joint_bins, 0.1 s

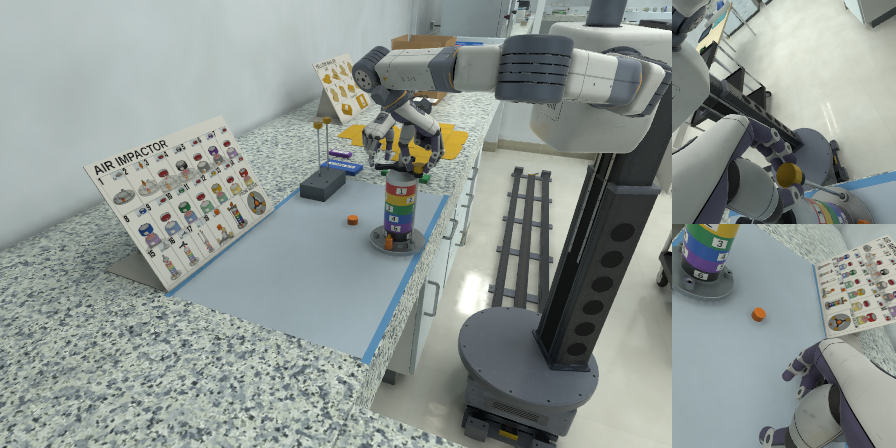R joints 76 48 -88 107 70 -48 15, 540 -109 113, 0 0 -100, 66 75 0, 37, tips 15 11 125, 15 82 125, 6 44 74, -10 40 66, -21 39 60. L joints 104 38 -106 88 127 -111 -136, 470 227 229, -1 0 -100, 100 -10 -1, 20, tips 18 -30 124, 24 -64 126, 7 -65 125, -10 -43 56, -22 -42 51. Torso joints 699. Base. Camera 594 1094 567, 6 -87 -49, -100 -6 0

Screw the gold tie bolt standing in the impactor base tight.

128 128 128 128 128 128 128 98 128 128 128 128 128 128 128 128 128 128 128 128 128 128 128 129 129 128 129 128 129 130 14 127 134 131 129 124 130 128 126 129 128 128 128 128 128 128 128 128 128 128
